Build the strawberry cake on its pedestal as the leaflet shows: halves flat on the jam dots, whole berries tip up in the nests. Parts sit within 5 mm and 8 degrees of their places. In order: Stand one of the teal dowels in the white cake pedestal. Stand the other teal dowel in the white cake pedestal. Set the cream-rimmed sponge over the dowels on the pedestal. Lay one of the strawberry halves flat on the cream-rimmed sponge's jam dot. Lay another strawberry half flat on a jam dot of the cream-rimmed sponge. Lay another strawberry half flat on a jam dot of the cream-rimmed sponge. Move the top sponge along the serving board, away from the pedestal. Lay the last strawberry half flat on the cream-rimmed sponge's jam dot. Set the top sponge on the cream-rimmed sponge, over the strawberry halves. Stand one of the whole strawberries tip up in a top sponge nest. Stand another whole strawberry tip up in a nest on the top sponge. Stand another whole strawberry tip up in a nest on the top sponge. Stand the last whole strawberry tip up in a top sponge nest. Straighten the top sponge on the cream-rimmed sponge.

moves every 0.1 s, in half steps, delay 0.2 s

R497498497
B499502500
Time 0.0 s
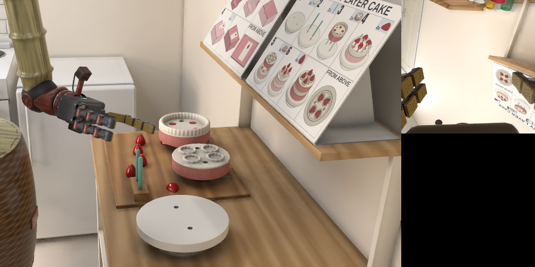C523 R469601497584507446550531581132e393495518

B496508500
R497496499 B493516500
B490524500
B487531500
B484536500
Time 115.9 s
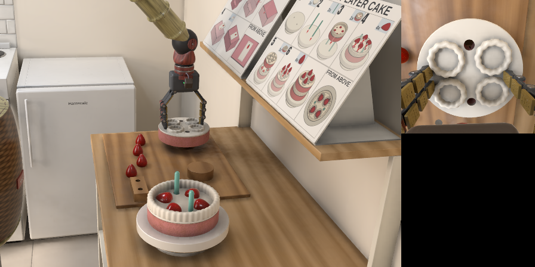C523 R492658654500600500597500524111e426522603

R498432438500496500500
R498450408500494500500
R499464390500494500500
R501464389500494500500
R499466390499494503500
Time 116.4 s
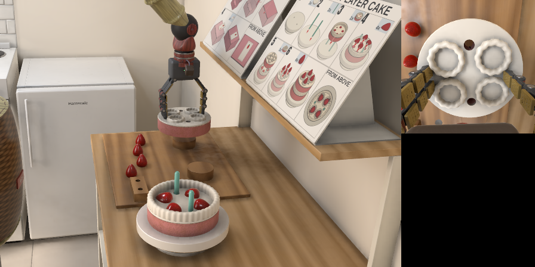C523 R492644639501600501596499527111e423508594

R500466392498494501500
R499466390498494501500
R499464390498496501500
R498466388498496501500
R501466389
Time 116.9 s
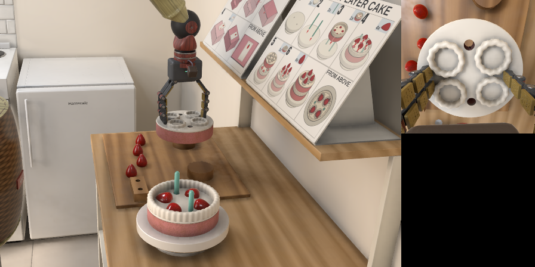C523 R492637610500600501595499532111e422496577

R501466389498498501500
R501466389498498501500
R499466390498498501500
R499466390
R500472387
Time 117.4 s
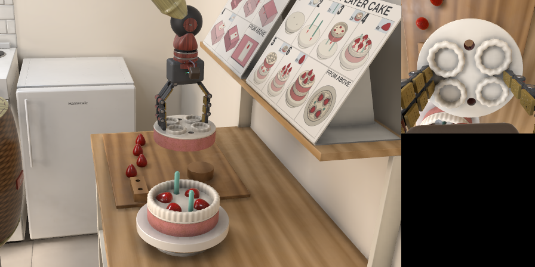C523 R493629580500600501594500535111e419487561

R500478385
R500486385
R501492384497498499500
R501498384
R500498387
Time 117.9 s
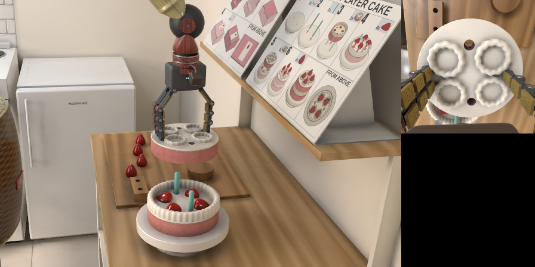C523 R493625550500600501594500535111e416483546

R500500396
R499500409
R498502429
R501502450
R500500474
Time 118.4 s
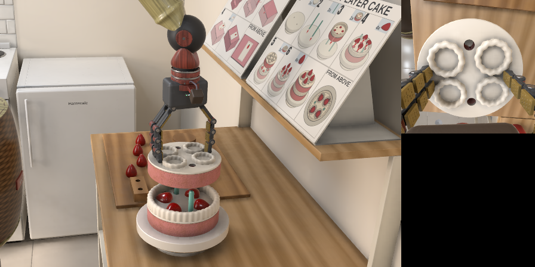C523 R494626523500600501593500536111e417484533

hold
hold
hold
R498494501
hold
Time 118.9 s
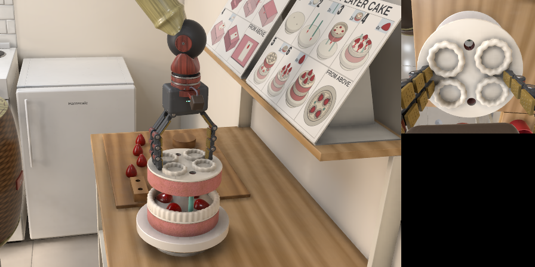C523 R494627518500600500593500536111e418485530

R500494500
R501494502
R499494503
hold
hold
hold
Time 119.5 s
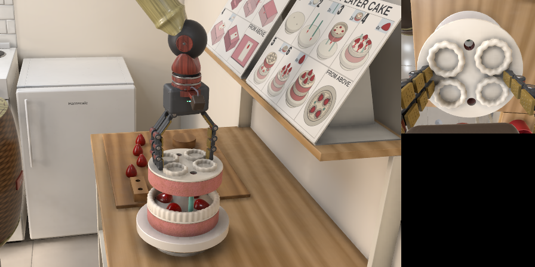C523 R495627518500600500593500536111e418485530

R496496502
R495500504
R493504505
R495504504500502500500
R497504503
R496504502
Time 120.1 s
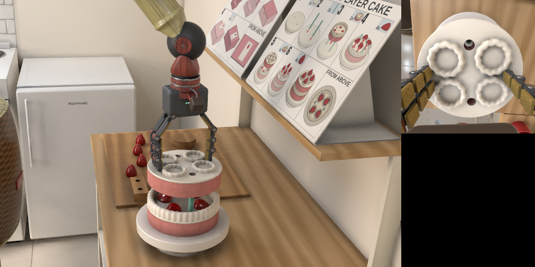C523 R494629519500600500593500536111e419485530

R496504500
R497504499
R498504501
R498506501
R498506501
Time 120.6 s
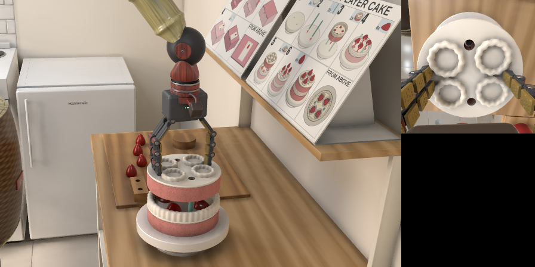C523 R494632519500600500594500535111e420487530

R497504499
R497504499
R497504499
R498504501
R498504501
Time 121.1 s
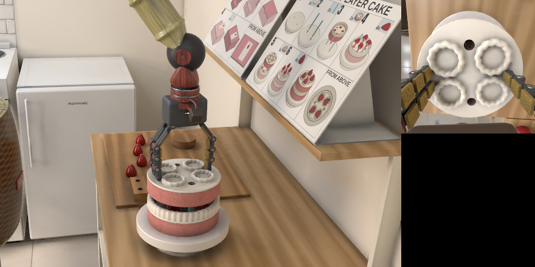C523 R494635519500600500594500535111e421488530

R498506501
R498506501
R498504501
R497504499
R497502499
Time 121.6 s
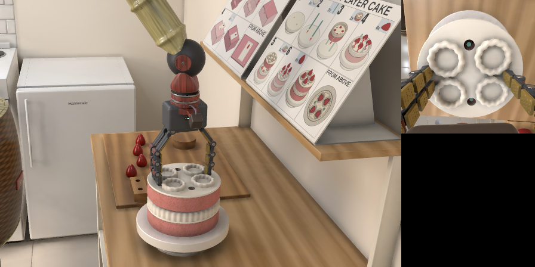C523 R494638519500600500594500535111e423490530

hold
R498494501
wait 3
R496494500
hold
R496498500500500500505
R496504500
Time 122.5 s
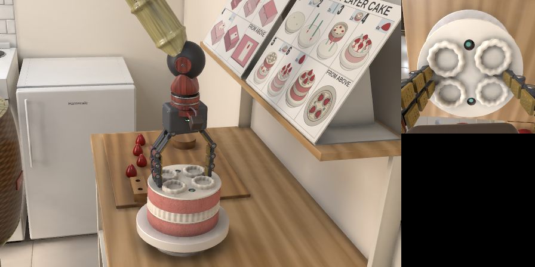C523 R494639519500600500594500535111e423491529

R493508499500500500510
R493510499
R493508499501500502509
hold
R496498502500502500500
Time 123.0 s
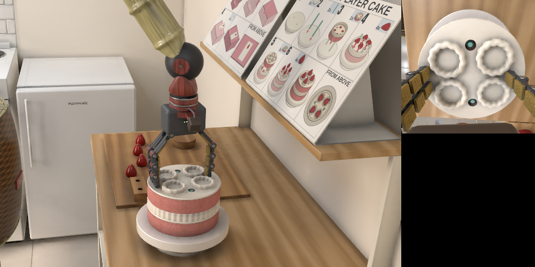C523 R493640519500600500594500535120e424491529

R493498505500510500500
R493498509500516500500
R493498509500518500500
R495498509499516498500
hold
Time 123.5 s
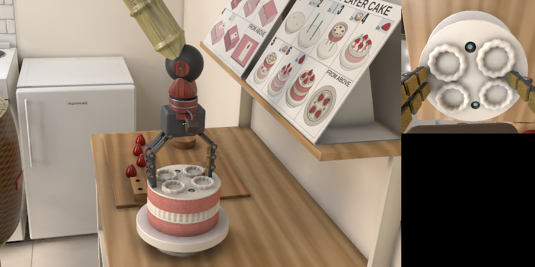C523 R493641520499600500596501529124e424492530

hold
hold
R503482501
R503466503502502499500
R495444513504504498500
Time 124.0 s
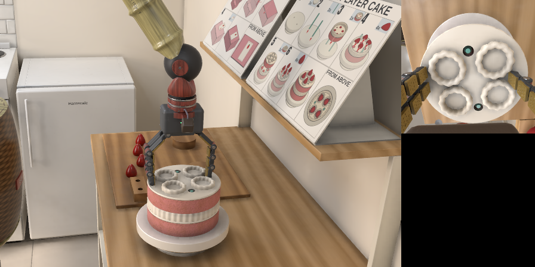C523 R492641521500600500598500522124e424491530

R479438528505508496500
R465454556508516494500
R451484584515522494500
R447502596518526492500
R449506595519526494500
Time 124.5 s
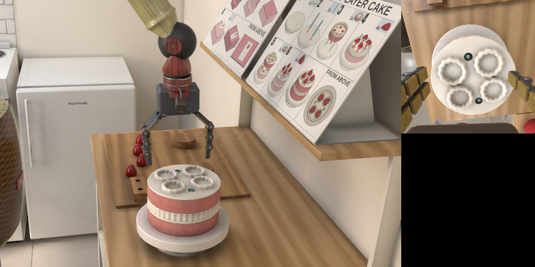C523 R489629528503600504599497515124e415483533

R447514592521524498500
R448522589523524499460
R448532587524522501460
R449540584525522503460
R448546583526522504500
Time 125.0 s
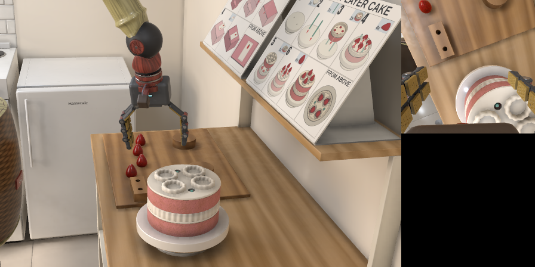C523 R475633553510598519599492490123e407479540

R449546580525520507500
R449546580525518509460
R452548581524518511460
R457556574522514510460
R467562566519510509460
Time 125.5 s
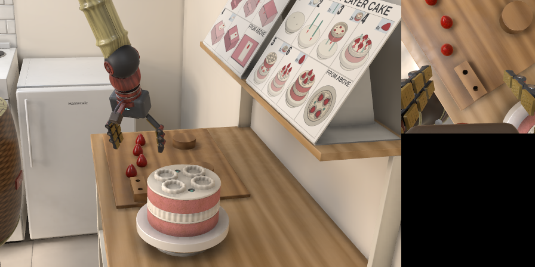C523 R462645575510593536595502469109e406488546

R481556547511506506460
R492542527505504502467
R496522510
hold
hold
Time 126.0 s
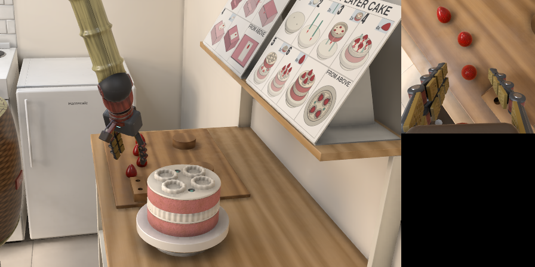C523 R455660591507589546591513461063e410501552

R499496498
R500500500
R502512504502498499500
R502526506
R501532508e525532509
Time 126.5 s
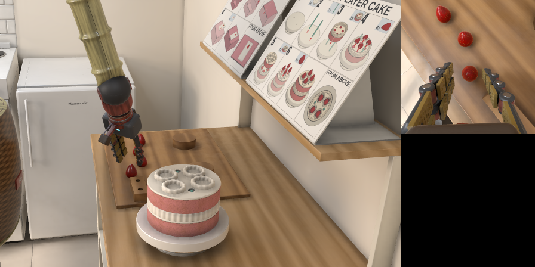C523 R455661591507588546591513461048e410503552

R500530511500500500500
R502524510
R499518507
R499506503
R496500500
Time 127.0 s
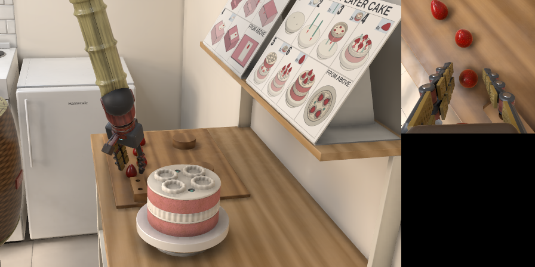C523 R456670594507588547591513462048e415511554

hold
R499496498500500500480
R499496498
hold
hold
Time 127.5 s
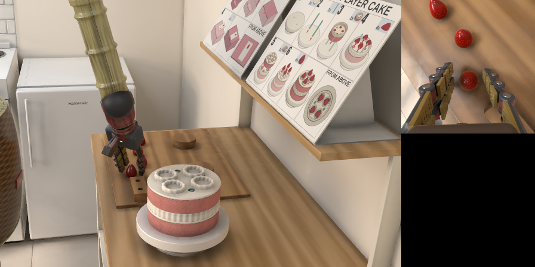C523 R456670595507588547591513462048e415511554

hold
hold
hold
hold
R499498498500500500495
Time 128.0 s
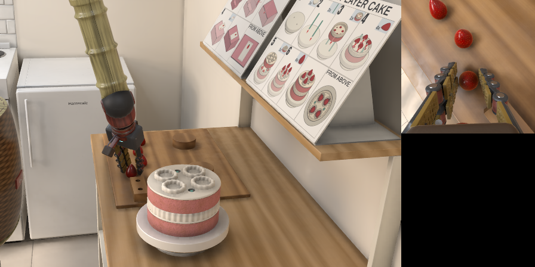C523 R456670595507588547591513462032e415511555

hold
hold
R497498499502500499507
hold
hold
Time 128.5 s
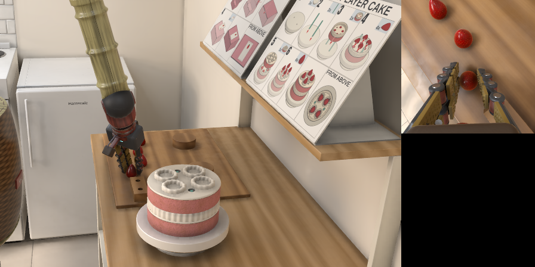C523 R456670595507588547591513462030e415511555

hold
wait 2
R497478497
R498456494
R503428486500502500500
R506412474500506500500
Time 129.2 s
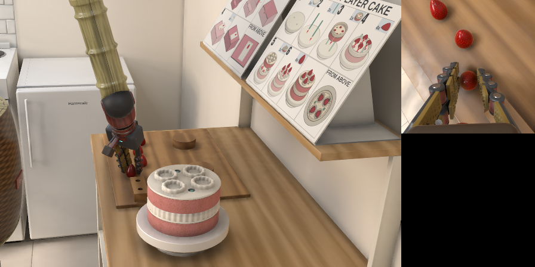C523 R456669595507588547591514462030e414510554

R520412450500516500500
R532422430499524503500
R539430418499530503500
R544434414498532501500
R542436415500532500500
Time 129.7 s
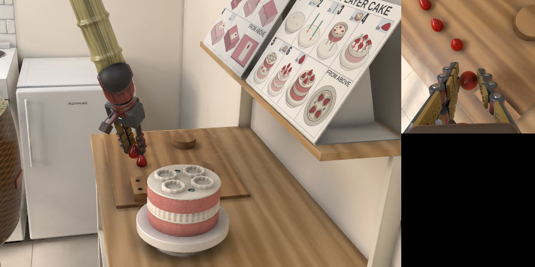C523 R460649585512588546587513452030e406493547

R542434415500530500500
R541434416498530501500
R542436415498530501500
R542436415498530501500
R543438412500530500500
